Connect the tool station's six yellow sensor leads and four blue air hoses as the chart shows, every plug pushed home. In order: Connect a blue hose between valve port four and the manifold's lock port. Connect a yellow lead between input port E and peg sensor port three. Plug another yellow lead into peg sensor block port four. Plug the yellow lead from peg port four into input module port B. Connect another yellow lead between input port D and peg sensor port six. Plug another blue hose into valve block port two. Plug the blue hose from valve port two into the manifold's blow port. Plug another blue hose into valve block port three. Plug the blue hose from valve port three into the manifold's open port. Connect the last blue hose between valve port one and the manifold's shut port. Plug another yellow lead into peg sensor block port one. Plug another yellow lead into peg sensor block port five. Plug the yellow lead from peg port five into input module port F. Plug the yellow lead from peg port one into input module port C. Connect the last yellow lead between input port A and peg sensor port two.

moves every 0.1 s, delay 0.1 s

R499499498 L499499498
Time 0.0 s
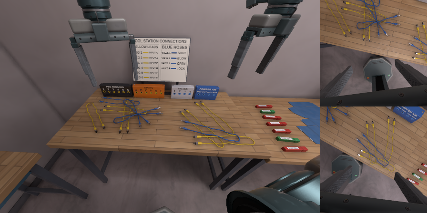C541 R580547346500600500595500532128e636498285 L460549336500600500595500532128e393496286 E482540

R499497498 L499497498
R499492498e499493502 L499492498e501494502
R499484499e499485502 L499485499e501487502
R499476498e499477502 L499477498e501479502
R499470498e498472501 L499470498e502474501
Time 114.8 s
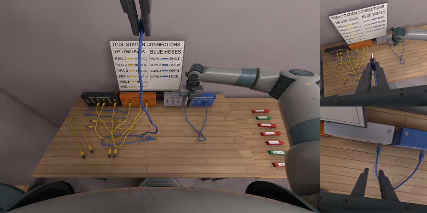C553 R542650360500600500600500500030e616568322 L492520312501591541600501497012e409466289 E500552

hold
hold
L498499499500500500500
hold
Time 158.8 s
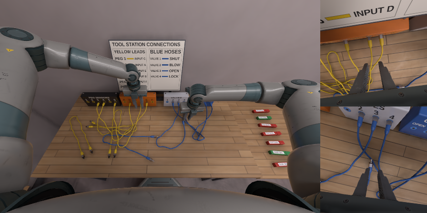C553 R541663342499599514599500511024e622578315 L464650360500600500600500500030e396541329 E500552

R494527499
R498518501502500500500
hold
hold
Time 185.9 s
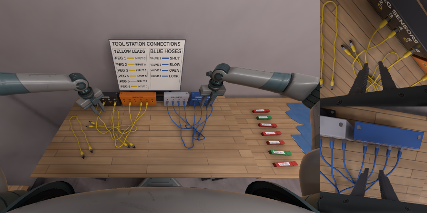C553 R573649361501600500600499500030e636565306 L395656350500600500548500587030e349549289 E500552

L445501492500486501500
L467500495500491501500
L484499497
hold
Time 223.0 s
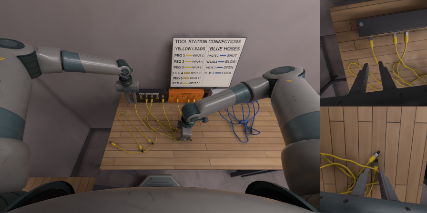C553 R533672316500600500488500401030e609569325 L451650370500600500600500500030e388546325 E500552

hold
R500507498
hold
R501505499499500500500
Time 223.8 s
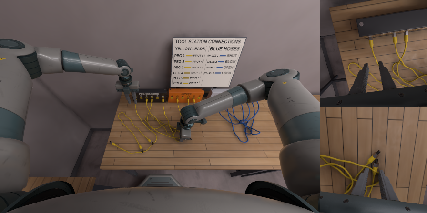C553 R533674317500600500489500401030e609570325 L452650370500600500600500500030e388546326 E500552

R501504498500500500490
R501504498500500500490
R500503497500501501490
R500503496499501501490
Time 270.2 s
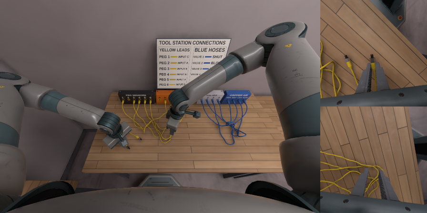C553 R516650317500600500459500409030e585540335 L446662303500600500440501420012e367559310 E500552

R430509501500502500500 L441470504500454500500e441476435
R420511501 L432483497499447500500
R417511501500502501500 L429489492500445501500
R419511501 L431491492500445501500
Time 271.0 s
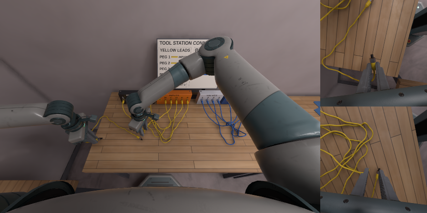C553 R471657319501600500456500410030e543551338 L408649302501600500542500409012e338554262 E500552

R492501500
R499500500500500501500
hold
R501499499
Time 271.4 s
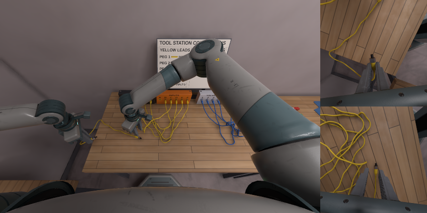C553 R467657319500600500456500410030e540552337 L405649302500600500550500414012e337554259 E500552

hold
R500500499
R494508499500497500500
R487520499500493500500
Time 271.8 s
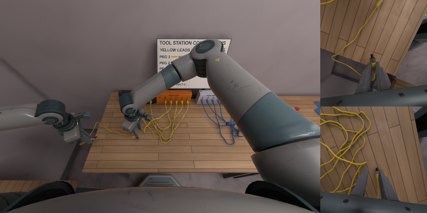C553 R467658319500600500456500410030e540552337 L404649302500600500550500414012e337554259 E500552

R482532499500491500500
R482539499500491500500
R488539499501493501500
R494533498501496501500e489523495
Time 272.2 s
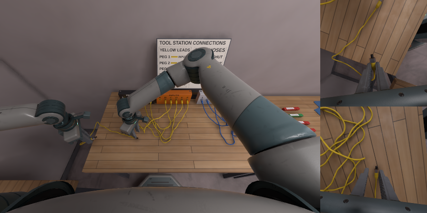C553 R461668319501600499465500406030e533562335 L404649302500600500550500414012e337554259 E500552

R499522499
hold
R501504500
hold
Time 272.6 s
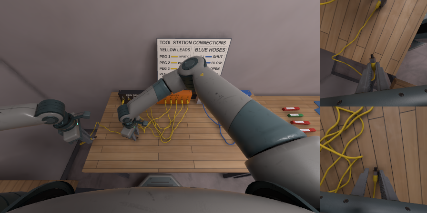C553 R460675319500600500467500406030e532565335 L404648302500600500550500414012e337553259 E500552

hold
hold
R502488498
R502476497
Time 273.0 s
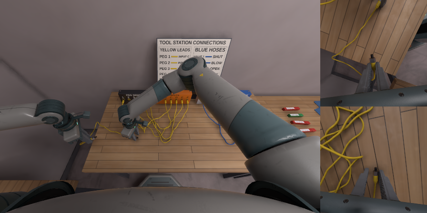C553 R460676319500600500467500406030e532565335 L405648302500600500550500414012e337553259 E500552

R503462493
R504455488
R504458484
R505466484
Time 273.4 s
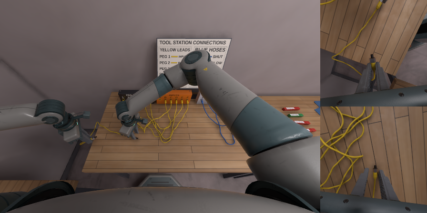C553 R461664316500600500467500406030e534556336 L405648302500600500550500414012e337553259 E500552

R504479489
hold
hold
hold
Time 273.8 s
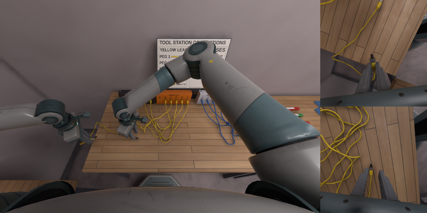C553 R462657313500600500467500406030e535552336 L404648302500600500550500414012e337553259 E500552

hold
R493511503500495500500e489507497
R485523508500491500500
R480535510500489500500
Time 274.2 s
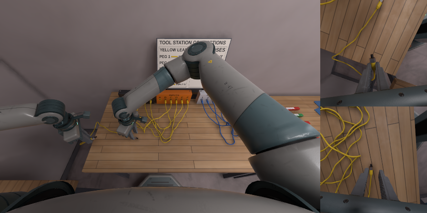C553 R460660315500600500471500404030e532554336 L404648302500600500550500414012e337554259 E500552

R481539510500490500500
R488538506500493500500e489538493
R495532503e500538495
R500521500e504529497
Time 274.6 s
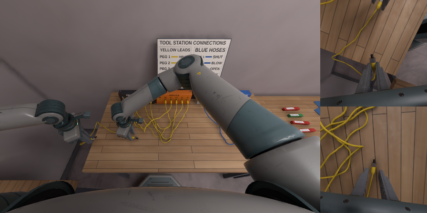C553 R455673317501600499480499402030e528566333 L405649302500600500550500414012e337554259 E500552

Re503517498
R501503499501500501500
hold
hold
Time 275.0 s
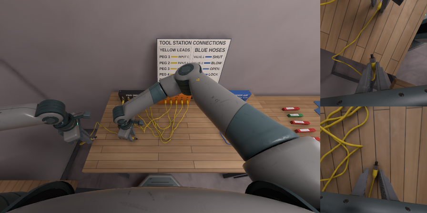C553 R455676317500600500480500402030e529570333 L405649302500600500550500414012e337554259 E500552

hold
hold
R501499499500500500470
hold
hold
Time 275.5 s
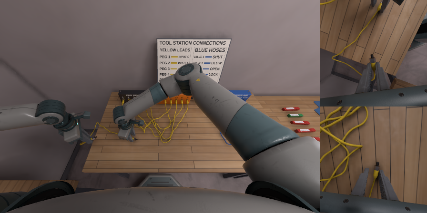C553 R455676317500600500480500402014e529570333 L405649302500600500550500414012e337554259 E500552

hold
R500496499
R501484500
R501467500500501500500 L501498499
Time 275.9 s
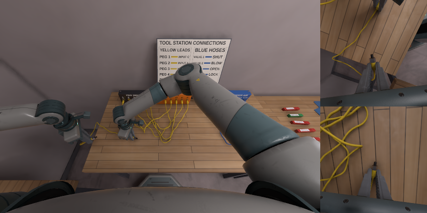C553 R455675317500600500480500402012e529569333 L405649302500600500550500414012e337554259 E500552

R503447501500508500500 L502495501500498500500
R505433501500517500500e510458507 L504490503500496500500
R508432504500530500500e514456507 L506483507500493500500
R511439506500542500500e515460506 L508477509500491500500e501496506
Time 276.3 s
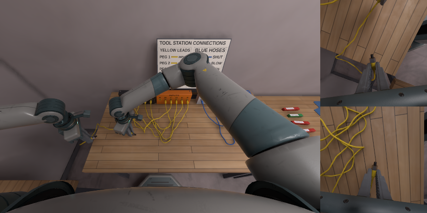C553 R456656318500600500464500407012e533557336 L405647303500600500554500416012e337553260 E500552

R512452508499550500500e516469504 L509473512500489500500
R513460509499554499500e510482501 L510471512500489500500e504488514
R513465509500555499500e514477502 L510471513500488500500
R513467509500555499500 L510471512500488500500
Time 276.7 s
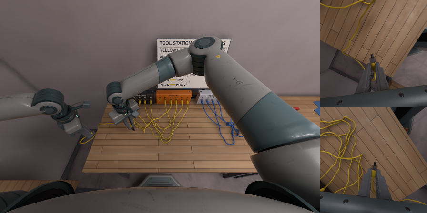C553 R459641321500600500418500443012e539547337 L408637308500600500564500423012e338550264 E500552

R513467509500555500500 L510471512500488500500
R513467508500555500500 L510471512500488501500
R513467509500555500500e515477500 L510471513500488500500
R513467509500555500500e514475499 L510471513500488500500
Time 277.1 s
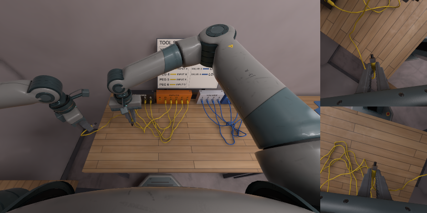C553 R463630325500600500400500504012e544539337 L411628312500600500574500433012e340546268 E500552

R514468509500555500500e513475498 L510471513500489500500
R514470509500555499500e513475497 L510473513500488500500
R516473511500555499500e515477497 L512476516500488500500
R518477513500555500500e517479497 L514479519500488500500
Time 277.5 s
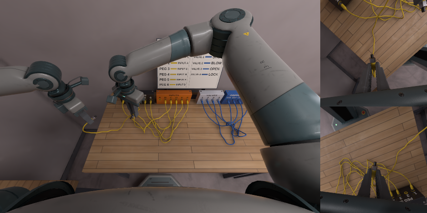C553 R468620328500600500422500563012e549530337 L414619317500600500583500444012e342541273 E500552

R521482516500555500500e519481497 L516484522500488500500
R524487519500555500500 L518488525500487500500e517486529
R526490520500554499500 L519491528500487500500
R528492521500554499500 L520493529500487500500
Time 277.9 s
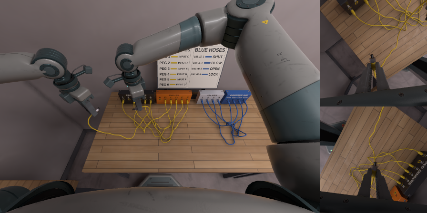C553 R475615334500600500475500597012e557524335 L419614326500600500590500457012e347537282 E500552

R528493521500555500500 L521493529500487500500
R528494521500555500500e523488496 L521494529501486500500
R528494521500555500500 L521494529501486500500
R528493520500555499500 L521494530501486500500
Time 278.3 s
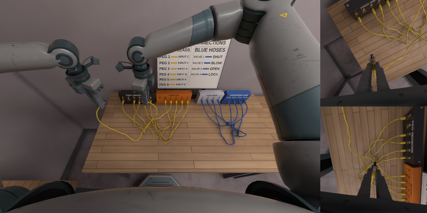C553 R484613342500600500538500593012e564519334 L426613336500600500596500472012e353534292 E500552

R528493521500555499500 L520494530500487500500
R528494521500555500500e518489495 L520494530500487500500
R528496522501554500500e517490495 L521497531501487500500
R527502523501553500500e515493496 L521502532501487500500
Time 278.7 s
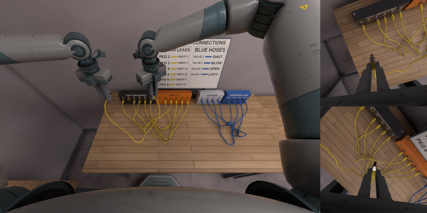C553 R492612349500600500586500552012e571516332 L432611346500600500599500487012e361532301 E500552

R525520527501548500500e509507501 L519520535501488500500
R521540531500541500500e502523507 L515540537501490500500e527517530
R514559532500527500500e495539513 L510560536501493500500e525528528
R507570531501514500500e489548515 L505571533e522535524
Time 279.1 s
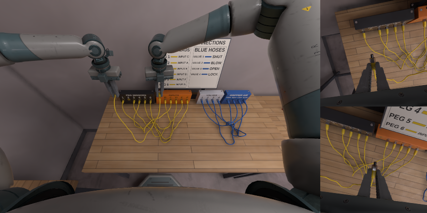C553 R499622360500600499600500505012e573520334 L437622359500600500600500499012e369536311 E500552

R503575528e485554514 L502575529e520541523
R501575525e484557512 L501575526502500500500e519543520
R501570522e483556510 L501570523e519542518
R501563519e484552507 L501564520e520539515
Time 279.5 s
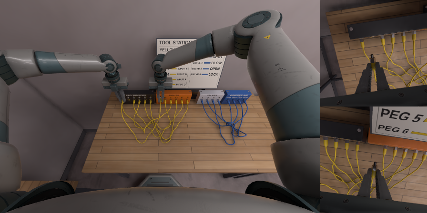C553 R500647368500600500600500500012e568538337 L438647368500600500600500501012e376549317 E500552

R501553517e486545504 L500554516e517534511
R501542513e489537503 L500543513e517528510
R500526508e491525501 L500527508
R500513503e495513500
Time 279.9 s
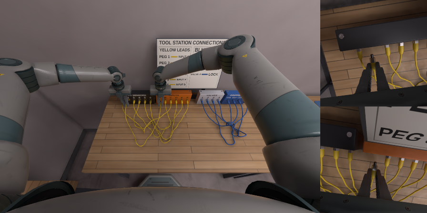C553 R500663373500600500600500500012e564551338 L437663373500600500600500500012e381559320 E500552

R501503500501500500500
hold
hold
R501499499
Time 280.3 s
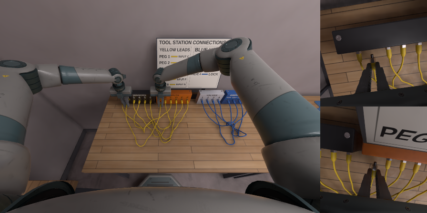C553 R500664374500600501600500500012e564551339 L437664374500600501600500500012e381559320 E500552

R499499502 L502499501
R496499507499500500500 L505499505
R495499511 L506499510499500500500
R497499514499500501500 L505499513
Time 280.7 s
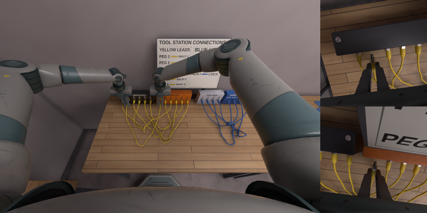C553 R499664376501600500600500500012e562552339 L438664375500600501600500500012e382560321 E500552

R499499515 L503499516
R501499516 L502498516
R501499516 L501498516
R500498517 L501499518
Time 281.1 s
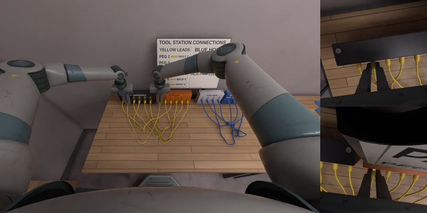C553 R498664381500600498600500500012e560555339 L439664380500600499600500500012e386561324 E500552

R500499517 L501499517
L501499516
R500499508 L501499508e502497501
R500499500e502494500 L501499500e498495500
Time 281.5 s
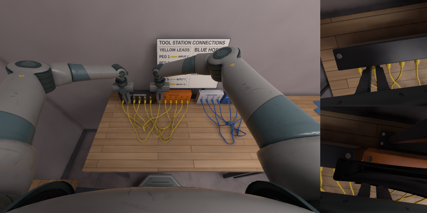C553 R498664385500600497600500500012e558558341 L439664384500600497600500500012e388562327 E500552

R500499496e503492501 L501500497
R500499496502500500500 L501499496503500500500
L501499497
hold
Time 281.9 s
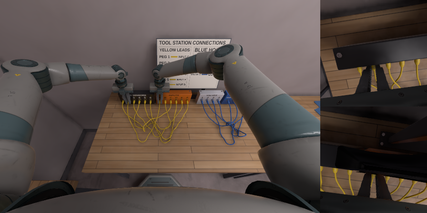C553 R498664382500600499600500500012e559555339 L439664381500600500600500500012e386561324 E500552

hold
R501499497500500500517 L501499498500500500514
hold
hold
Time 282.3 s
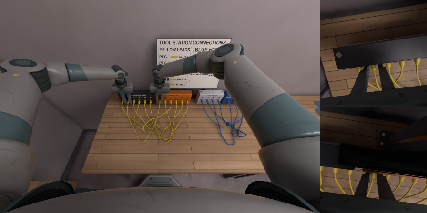C553 R498664382500600499600500500029e559555339 L439664381500600500600500500026e386561323 E500552

hold
R501497498 L501496497
R502491491 L502487489
R503483482 L507475480
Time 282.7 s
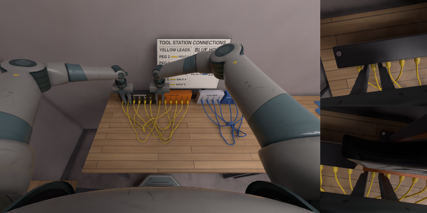C553 R498663381500600499600500500029e560554338 L439663380500600500600500501026e385560323 E500552

R511473472501500500500 L526467481
R521467465e532465497 L545467489
R535469466e540466495 L557483506
R546475472e547472492 L556504518
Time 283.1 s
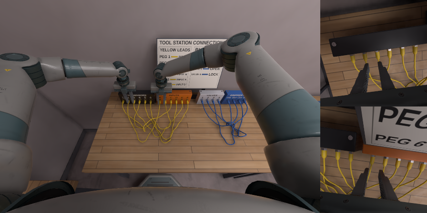C553 R504654372500600501600500500029e570543338 L451654377500600501600500500026e390555326 E500552

R545483480e542481492 L540523519
R537490486e535488492 L521533512
R522494491499500500500e521495495 L506527504
R510496494e509499498
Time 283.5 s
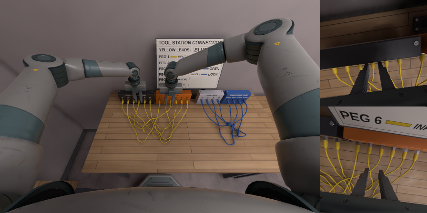C553 R516650366500600500600500500029e581537335 L459663381500600499600500501026e400561330 E500552

hold
hold
hold
hold
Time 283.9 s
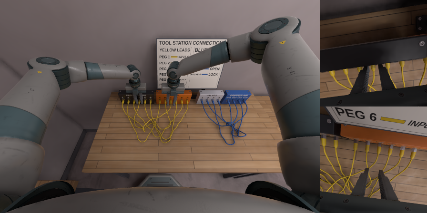C553 R517650366500600500600500500029e583537335 L460664382500600500600500500026e400562330 E500552

hold
L500499499500500500474
hold
hold
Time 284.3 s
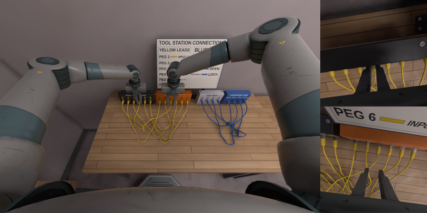C553 R517650366500600500600500500029e583537335 L460664382500600500600500501013e400562330 E500552

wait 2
L501499501
L501499504
L501499507
L501499510
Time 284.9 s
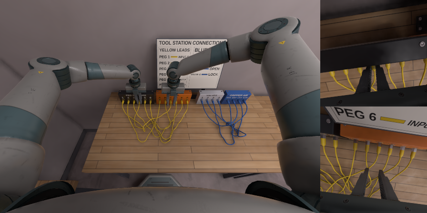C553 R517650366500600500600500500029e583537336 L460664383500600499600500500012e401563331 E500552

hold
L500499508
L500499503
L500499498
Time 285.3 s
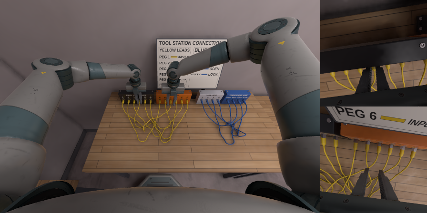C553 R517650366500600500600500500029e583537336 L460664383500600498600500500012e402563332 E500552

L500499497
L501499497
hold
hold
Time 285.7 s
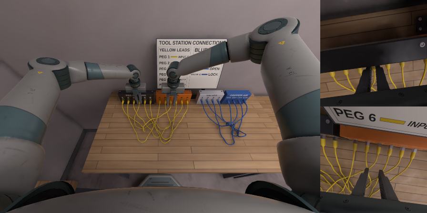C553 R517650366500600500600500500029e583537335 L460664382500600500600500501012e400563330 E500552

L501499497500501500518
hold
L500499498500500500500
L500499499
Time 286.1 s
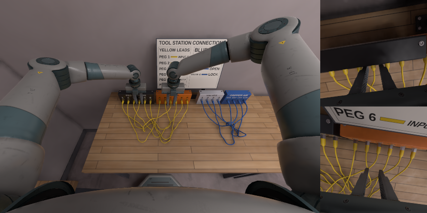C553 R517650366500600500600500500029e583537335 L460664381500600500600500500030e400563330 E500552

L500497498
L500489489e497491500
R500497497 L500477477
R500491491 L500463461
R500484483 L500453449
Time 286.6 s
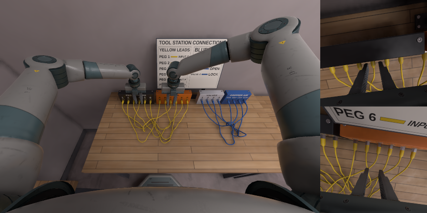C553 R517649365500600500600500500029e583536335 L460660377500600500600500500030e396557328 E500552

R500475472 L500447441
R501468465 L500447440e474466486
R501468466 L500454447e480471488
R501473471 L500464458e487476491
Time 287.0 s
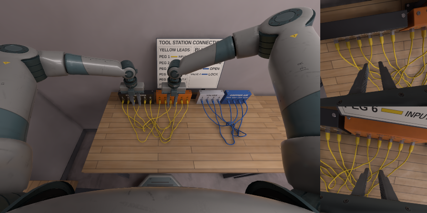C553 R517641357500600500600500500029e587528333 L460643359500600501600500500030e386546324 E500552

R501484481 L500478474e493487495
L500489487
R501497497
L500499498
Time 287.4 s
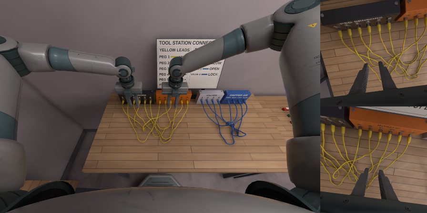C553 R517636351500600500600500500029e588525332 L460636351500600500600500500030e384542323 E500552

hold
hold
hold
hold
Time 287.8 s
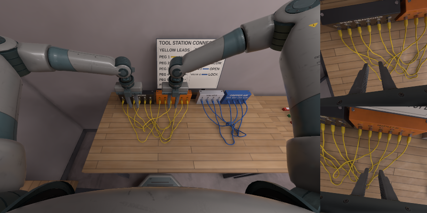C553 R517636351500600500600500500029e588525331 L460636351500600500600500500030e384542322 E500552

hold
hold
hold
hold
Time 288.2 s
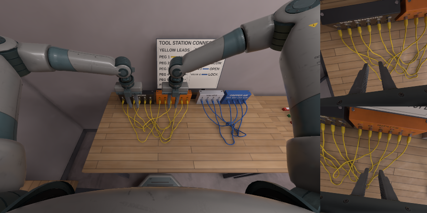C553 R517636351500600500600500500029e588525331 L460636351500600500600500500030e384542322 E500552

hold
hold
hold
hold
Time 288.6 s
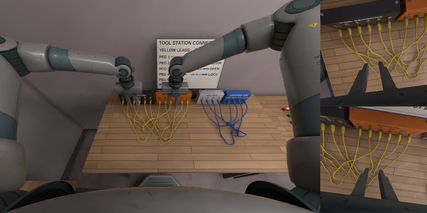C553 R517636351500600500600500500029e588525332 L460636351500600500600500500030e384542322 E500552

done
